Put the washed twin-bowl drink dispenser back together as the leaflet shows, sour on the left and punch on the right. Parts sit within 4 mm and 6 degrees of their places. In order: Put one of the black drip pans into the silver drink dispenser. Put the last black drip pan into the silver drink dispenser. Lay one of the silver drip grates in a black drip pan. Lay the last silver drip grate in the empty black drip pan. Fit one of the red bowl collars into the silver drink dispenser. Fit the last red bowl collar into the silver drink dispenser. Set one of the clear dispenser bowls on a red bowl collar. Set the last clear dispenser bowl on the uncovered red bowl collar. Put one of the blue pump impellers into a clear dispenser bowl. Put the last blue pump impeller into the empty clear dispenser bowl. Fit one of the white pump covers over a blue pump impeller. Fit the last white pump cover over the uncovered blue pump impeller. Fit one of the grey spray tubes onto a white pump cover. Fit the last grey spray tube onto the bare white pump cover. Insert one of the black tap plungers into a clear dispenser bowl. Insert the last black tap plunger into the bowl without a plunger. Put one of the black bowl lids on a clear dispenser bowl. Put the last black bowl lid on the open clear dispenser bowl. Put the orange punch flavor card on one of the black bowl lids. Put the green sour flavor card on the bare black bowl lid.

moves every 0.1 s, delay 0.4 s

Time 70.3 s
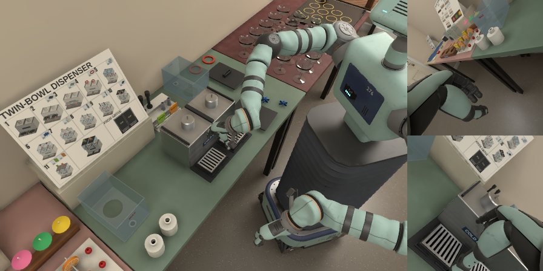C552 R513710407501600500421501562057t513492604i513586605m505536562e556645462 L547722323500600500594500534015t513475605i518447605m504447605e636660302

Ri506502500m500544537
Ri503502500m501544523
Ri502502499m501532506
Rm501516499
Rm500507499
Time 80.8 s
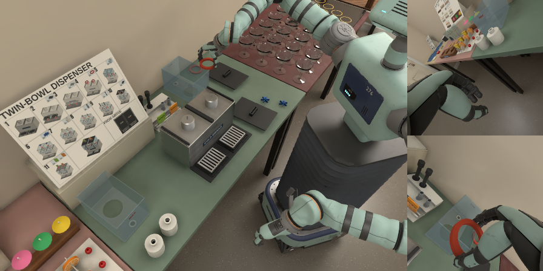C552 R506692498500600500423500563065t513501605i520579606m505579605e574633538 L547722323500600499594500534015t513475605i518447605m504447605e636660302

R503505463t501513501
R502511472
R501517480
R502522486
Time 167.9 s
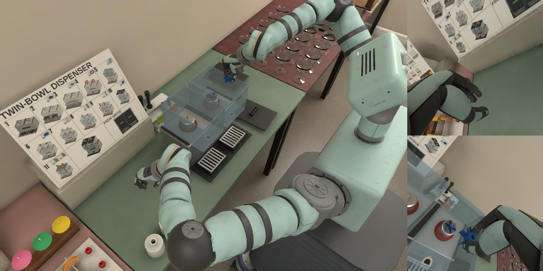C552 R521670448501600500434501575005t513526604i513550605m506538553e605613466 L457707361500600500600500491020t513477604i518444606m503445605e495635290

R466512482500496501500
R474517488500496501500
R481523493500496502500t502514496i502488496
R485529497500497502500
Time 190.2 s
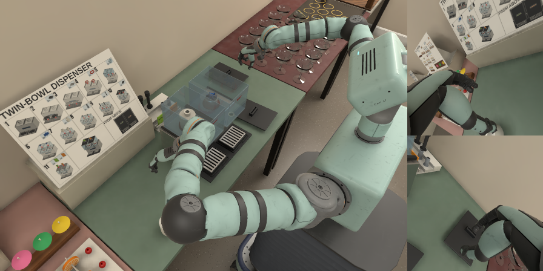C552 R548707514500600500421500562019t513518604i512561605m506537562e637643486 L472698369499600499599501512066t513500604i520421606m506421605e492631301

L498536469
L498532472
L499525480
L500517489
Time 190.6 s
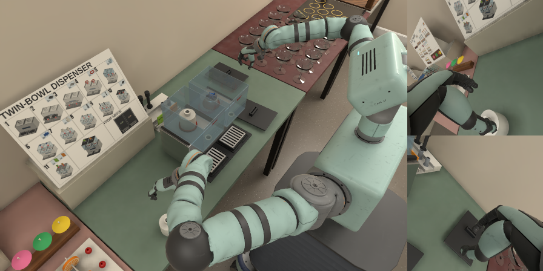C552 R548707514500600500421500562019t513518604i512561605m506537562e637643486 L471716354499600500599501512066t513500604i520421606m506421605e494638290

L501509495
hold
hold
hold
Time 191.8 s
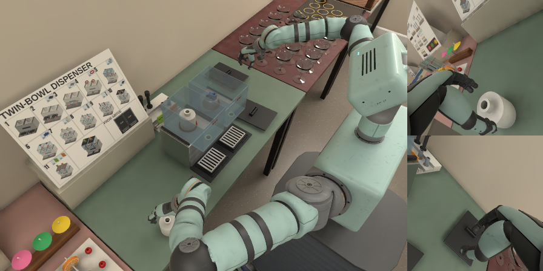C552 R548707514500600500421500562019t513518604i512561605m506537562e637643486 L470730343499600500599501513066t513500604i520421606m506421605e496644284

L501517500
L501515499
L501510499
L501504499
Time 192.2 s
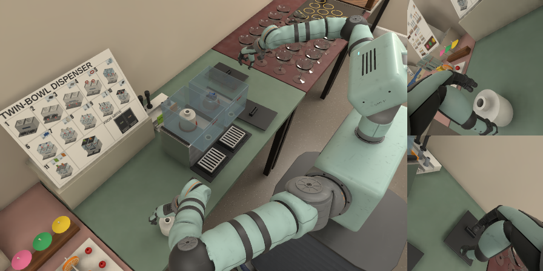C552 R548707514500600500421500562019t513518604i512561605m506537562e637643486 L470734343500600500599500513071t512503604i520418606m506419605e495645285

L501500500
hold
hold
Lt500497500i500502500m500503500
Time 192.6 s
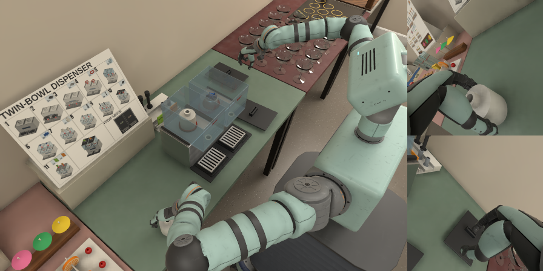C552 R548707514500600500421500562019t513518604i512561605m506537562e637643486 L470740343500600500599500513072t512503604i520418606m506419605e493649288

L500499499t500491500i500507500m500508500
Lt500488500i500511500m500512500
Lt500495500i500510500m500505500
L501498499i500503500
Lt500497500i500499500m500501500
Lt500491500i500501500m500504500
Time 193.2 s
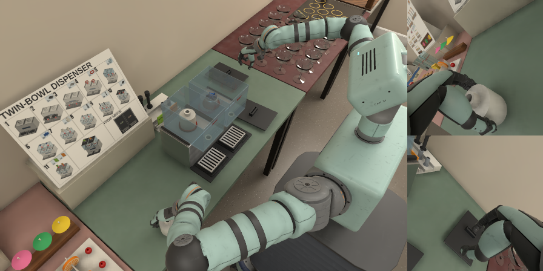C552 R548707514500600500421500562019t513518604i512561605m506537562e637643486 L470740343500600500599500513062t513498604i520423606m506424605e493649288

Lt501486500i500504500m500506499
Li500505500m500507499
Lt501487499i499506500m500508499
hold
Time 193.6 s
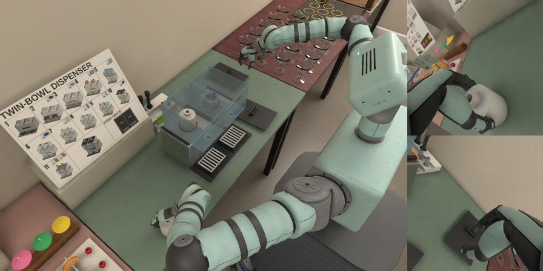C552 R548707514500600500421500562019t513518604i512561605m506537562e637643486 L470740343500600500599500513056t513495604i520427606m506427605e493649288

L501497500
L501490500t500488499
L501481502
L503470506
L505461511e504483498
L506456519e501482505
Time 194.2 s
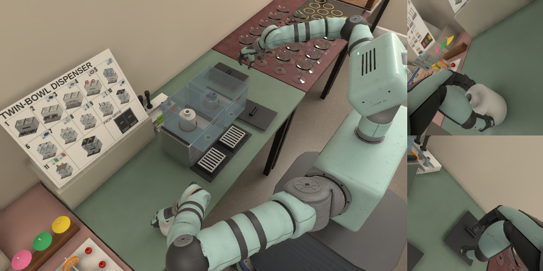C552 R548707514500600500421500562019t513518604i512561605m506537562e637643486 L470740343500600500599500513054t513493604i520427606m506427605e493649288

L507455526e498483510
L508456530
L508457532
L506457534
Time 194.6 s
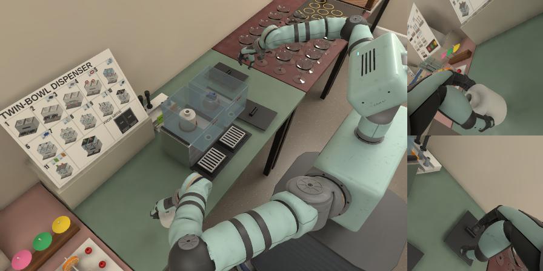C552 R548707514500600500421500562019t513518604i512561605m506537562e637644486 L471726347500600500599500513054t513493604i520427606m506427605e495643286

L505459534
L504459534
L503459534
L504459534500501500500
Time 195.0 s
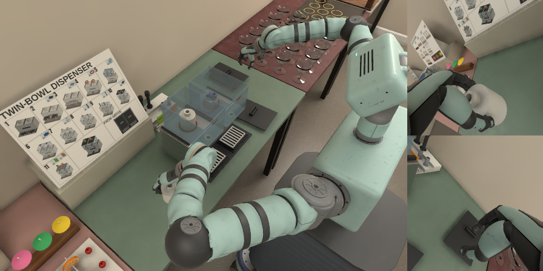C552 R548707514500600500421500562019t513518604i512561605m506537562e637644486 L474707361500600500599500513054t513494604i520427606m506427605e494636292

L505459535500502500500
L506461536501505500500
L508463537501507500500
L510465538500509501500
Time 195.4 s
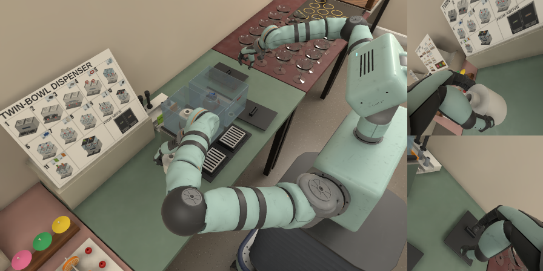C552 R548707514500600500421500562019t513518604i512561605m506537562e637644486 L476689376501600500599499512054t513494604i520427606m506427605e492629304

L513467539500510501500
L516471541501511500500
L519475542501512500500
L521479543501512501500
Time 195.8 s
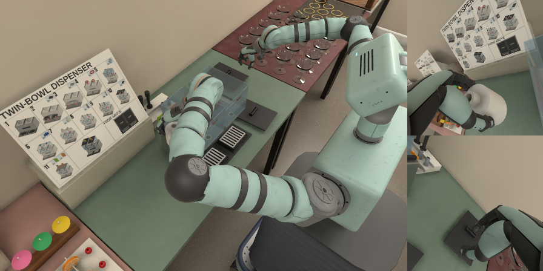C552 R548707514500600500421500562019t513518604i512561605m506537562e638644486 L478672393501600500600499504054t513493604i520427606m506427605e493622318

L522483543501512501500
L524487544501513500500
L525490545501513500500
L525495545501513500500
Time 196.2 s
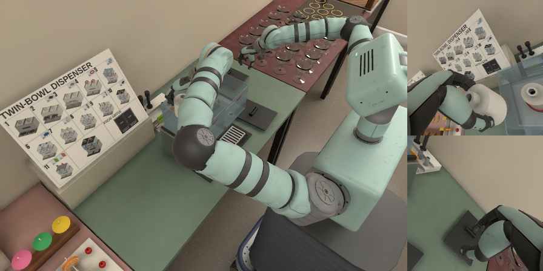C552 R548707514500600500421500562019t513518604i512561605m506537562e638644486 L486660412500600499599499487054t513493604i520427606m506427605e496617333

L524500544501513500500
L522507542501512501500
L519513538501510500500
L514519531502509500500
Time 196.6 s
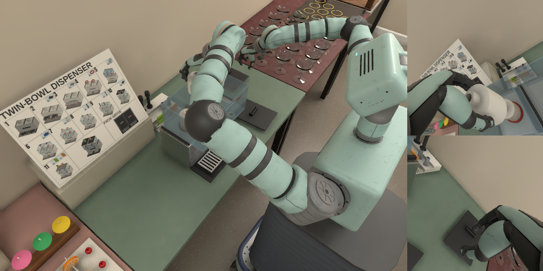C552 R548707514500600500421500562019t513518604i512561605m506537562e638644486 L496655433500600499595499468054t513493604i520427606m506427605e502616349

L510526524502508500500
L508535517501508500500
L505543512501509501500
L503546507501508500500
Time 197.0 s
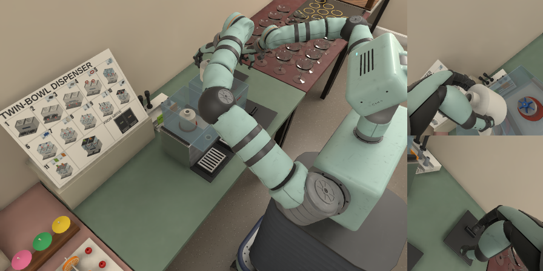C552 R548707515500600500421500562019t513518604i512561605m506537562e638644486 L506660451500600499588499452054t513493604i520427606m506427605e508622366

L501543502501506500500
L501533499
L501522498
L501510498
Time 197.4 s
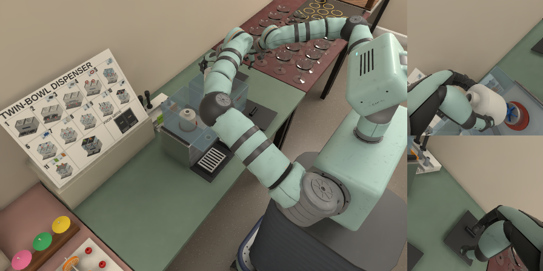C552 R548707514500600500421500562019t513518604i512561605m506537562e638644486 L509677459500600500581500441054t513493604i520427606m506427605e509632372

L500502498
hold
hold
hold
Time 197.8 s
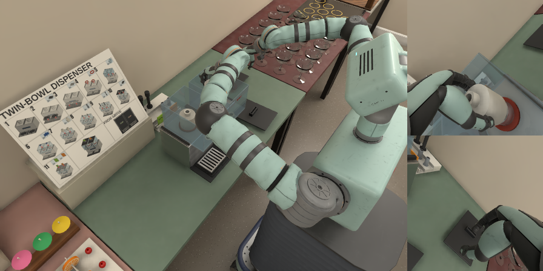C552 R548707514500600500421500562019t513518604i512561605m506537562e638644486 L509690460500600500579500438054t513493604i520427606m506427605e506641373

hold
hold
L500498497
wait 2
Lt499488499i500505500
hold
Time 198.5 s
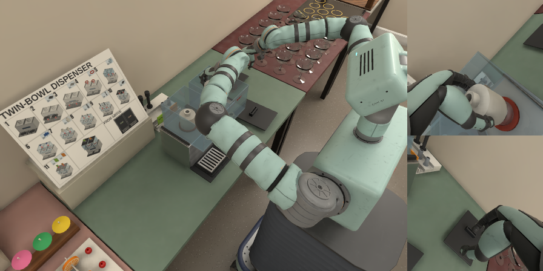C552 R548707515500600500421500562019t513518604i512561605m506537562e638644486 L509690460500600500579500438054t513493604i520427606m506427605e506641373

hold
L501499500
L501500500499500500500
L501502499
L500504498
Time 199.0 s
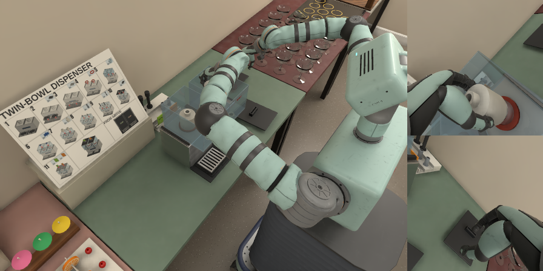C552 R548707515500600500421500562019t513518604i512561605m506537562e638644486 L509690460500600500579500438054t512494604i520427606m506427605e506641372

L500504498
L500503498
L500504498t501487500
L500504498
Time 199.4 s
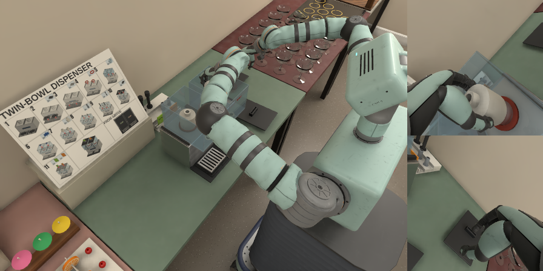C552 R548707515500600500421500562019t513518604i512561605m506537562e638644486 L509691460500600499579500438054t512494604i520427606m506427605e507642373

L500504498
L501504498
L501504498
L500504498
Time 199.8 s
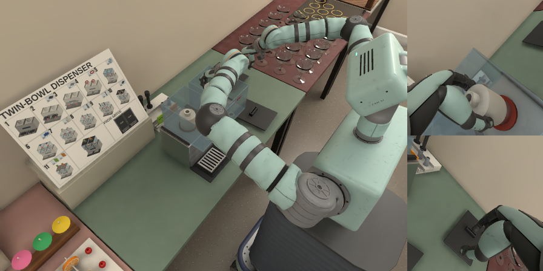C552 R548707514500600500421500562019t513518604i512561605m506537562e638644486 L509694460500600499579500438054t512494604i520427606m506427605e506643373

L500504498
L500503498
L500503499
L501504499t502487499
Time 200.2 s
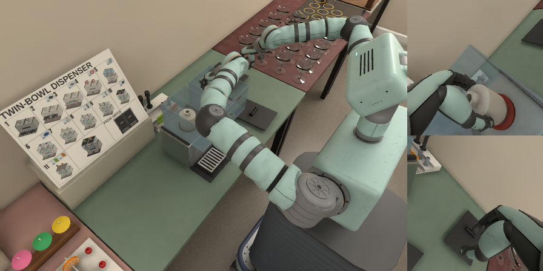C552 R548707515500600500421500562019t513518604i512561605m506537562e638644486 L509696460500600499579500438054t512493605i520427606m506427605e506645373

L501504498
L500503498
hold
hold
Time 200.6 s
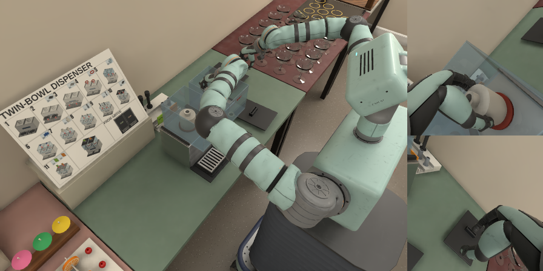C552 R548707514500600500421500562019t513518604i512561605m506537562e638644486 L509699460500600499579500438054t512493605i520427606m506427605e506646374

hold
R505495504 Lt500494500i500503500m500504500
R510490510 Lt499500500i500501500m500501500
R516486517 Lt500501500i500499500m500499500
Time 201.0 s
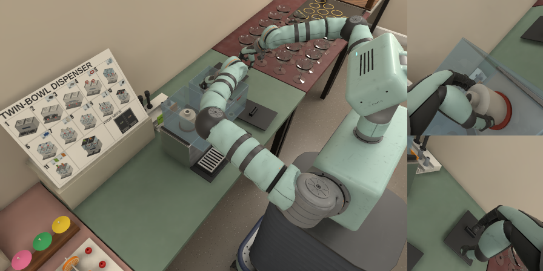C552 R548707514500600500421500562019t513518604i512561605m506537562e638644486 L509701460500600499579500438054t513493605i520427606m506427605e506647374

R520483523 Lt500501500i500498500m500498500
R523480527 Lt500501500i500497500m500497500
R524478528e510495498 Lt500502500i500497500m500497500
R523480526e508495498 Lt500504500i500497500m500497500
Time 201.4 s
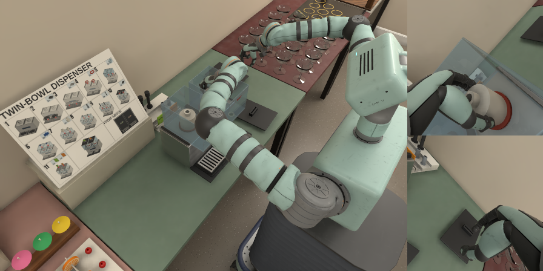C552 R551704518500600500421500562019t513518604i512561605m506537562e639643486 L509701460500600499579500438056t513495605i520427606m506427605e506647374

R520482522 L500497498
R515487516 L500492498
R510491511 L500485498i500499500
R505494505 L500482498
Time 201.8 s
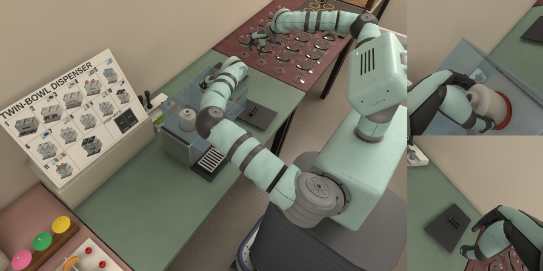C552 R561696531500600500421500562019t513518604i512561605m506537562e646641485 L509700460500600499579500438060t513497605i520424606m506423605e506647374

L500480497
L500477495
L500475492
L498470484501500500500
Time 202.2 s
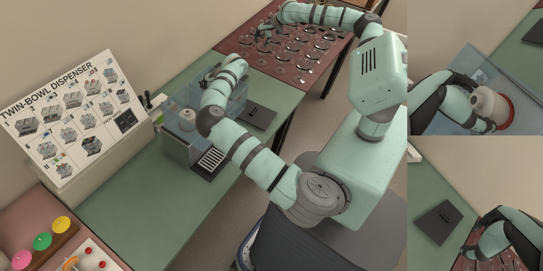C552 R567692538500600500421500562019t513518604i512561605m506537562e648640484 L509697460500600499579500438065t513499605i520422606m506422605e506645373

L496465478
L494463473
L494462471
R500498498 L495464473
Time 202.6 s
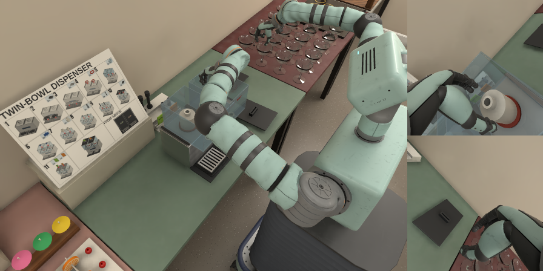C552 R567692538500600500421500562019t513518604i512561605m506537562e648640484 L509687458500600500579500438065t513500605i520422606m506422605e506640372

L495468476
L496475481
L498483487
L499491493500500500500
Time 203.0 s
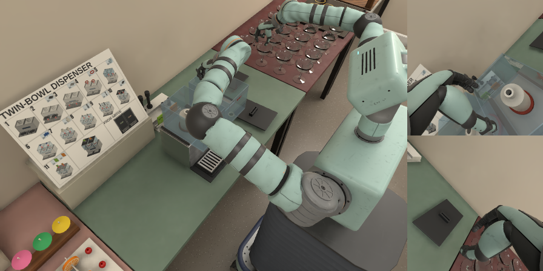C552 R567692538500600500421500562019t513518604i512561605m506537562e648640484 L506671447500600501579501438065t513500605i520422606m506422605e501630361

hold
hold
hold
hold
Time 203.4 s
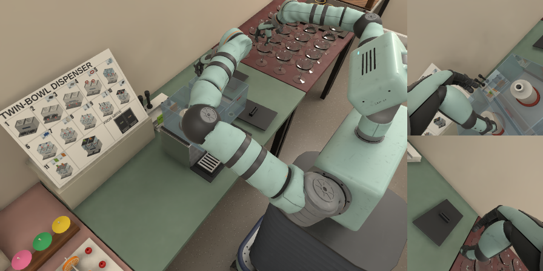C552 R567692538500600500421500562019t513518604i512561605m506537562e648640484 L505662440500600501579501438065t513500605i520422606m506422605e499624354

R500497497
hold
hold
R500498498
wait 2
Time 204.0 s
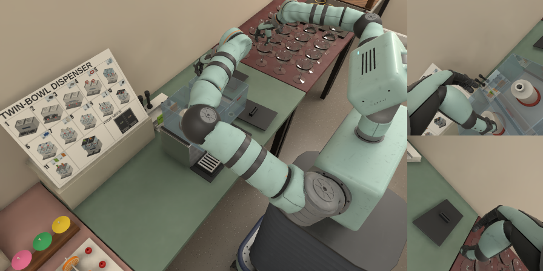C552 R567692538500600500421500562019t513518604i512561605m506537562e648640484 L505662440500600501579501438065t513500605i520422606m506422605e499624354

B500499502
B499496509
B498492518
B497487528
B497483537
B496479546
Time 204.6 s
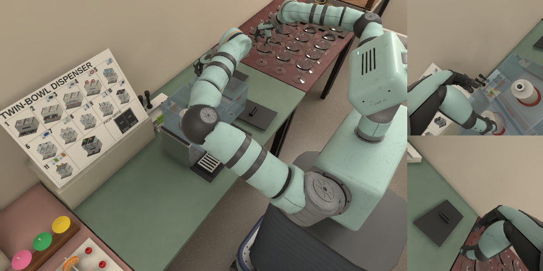C552 R566692537500600500421500561019t513518604i512561605m506537562e648640485 L504662440500600501579501439065t513500605i520422606m506422605e499624353

B495475553
B495472560
B495470566
B494468571
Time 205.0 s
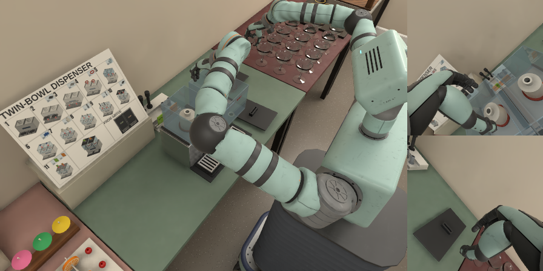C552 R554691536500600500415500553019t513518604i512561605m506537562e642640491 L502662433500600501585501447065t513500605i520422606m506422605e504624348

B494466575
B494464577
B494464578
B494464579
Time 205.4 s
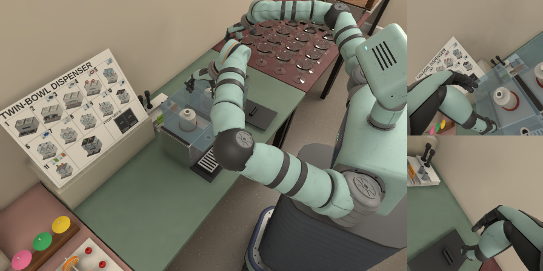C552 R530692531500600500407500536019t513518604i512561605m506537562e626640502 L499662419500600501593501464065t513500605i520422606m506422605e517624337

B494464578
B495465575
B495467572
B495469568
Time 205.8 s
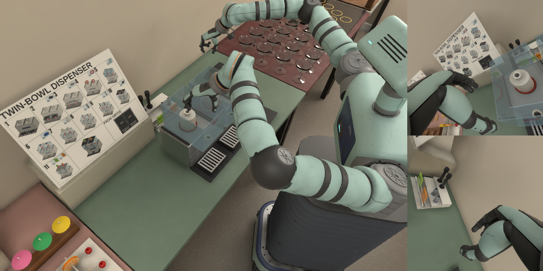C552 R503692517500600500401500513019t513518604i512561605m506537562e602640512 L499662402499600500599501487065t513500605i520422606m506422605e536624326

B495472562
B495475555
B496479547
B497482539
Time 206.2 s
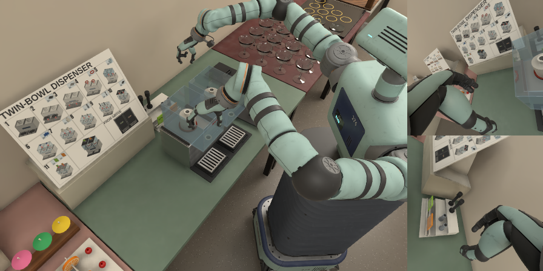C552 R480692499500600500401500490019t513518604i512561605m506537562e577640516 L502662385499600500599501510065t513500605i520422606m506422605e556624320

B497486531
B497490521
B499495511
hold
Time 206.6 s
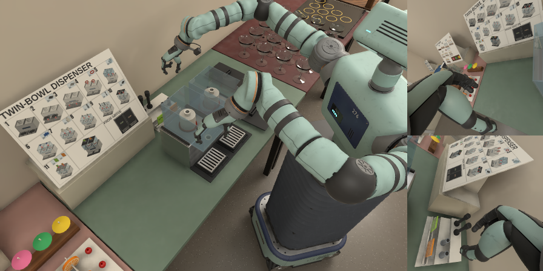C552 R467692482500600500403500474019t513518604i512561605m506537562e559640516 L507662374499600500596501526065t513500605i520422606m506422605e572624318

hold
hold
hold
hold
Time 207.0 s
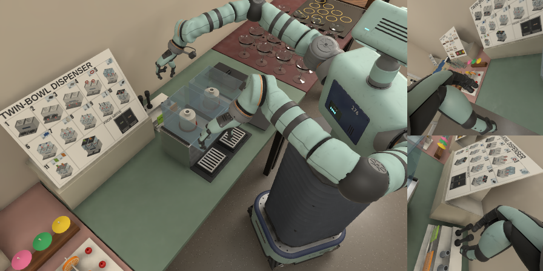C552 R463692477500600500405500468019t513518604i512561605m506537562e551640515 L509662371499600500595501532065t513500605i520422606m506422605e578624318

hold
Rt500498501i501503501m499499503
Rt500490502i502511502m499502517
Rt500480501i504520501m498520535
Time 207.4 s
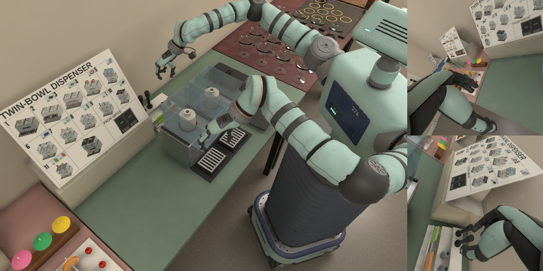C552 R463692476500600500405500469019t513518604i512561605m506537562e551640515 L509662370499600500595501532065t513500605i520422606m506422605e578624318

Rt500476498i505522498m500540537
Rt500482497i505514498m501549524
Ri504509498m502530509
Rm501518501
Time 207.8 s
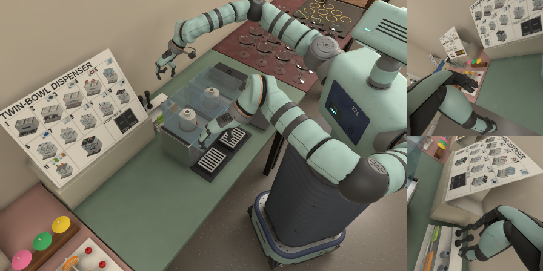C552 R463692476500600500405500469029t513511606i514569607m505537573e552640515 L509662371499600500595501532065t513500605i520422606m506422605e578624318

hold
hold
hold
R499505503t500507501i500498501m500498500
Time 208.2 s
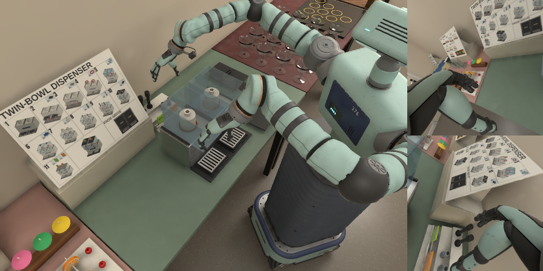C552 R463692477500600500405500469081t513491603i520589604m505584606e552640515 L509662371499600500595501532065t513500605i520422606m506422605e578624318

R496513508t500513501i500492501m500492500
R492520513500499500500t500516501i500488501m500488500
R490526517500498500500t500513500i500488500m500488500
R493528513t500513500i500489500m500488500
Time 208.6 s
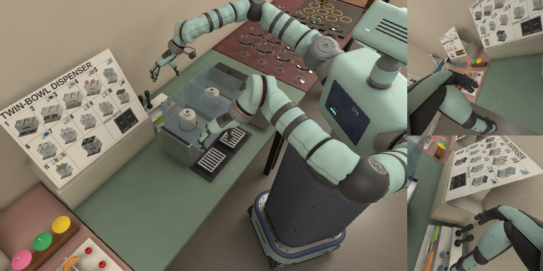C552 R462692477500600500405500469081t513490603i520590604m505589605e552640515 L509662371499600500595501532065t513500605i520422606m506422605e578624318

R497528506500499501500t500514500i500489500m500488500
R501532500500498501500t500508500i500488500m500488500
R502537496t500505500i500488500m500488500
R497538497t500503500i500495500m500495500
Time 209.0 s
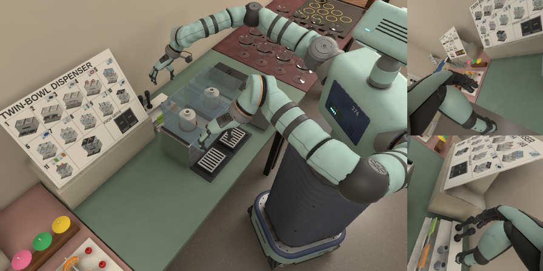C552 R458703483501600500406501467056t513507604i520576605m505576605e549646514 L509662371499600500595501532065t513500605i520422606m506422605e578624318

R493537499i500496500m500495500
R492529500
R494519500t501508498i499494499m500494498
R497508500t500501500i500498500m500498500
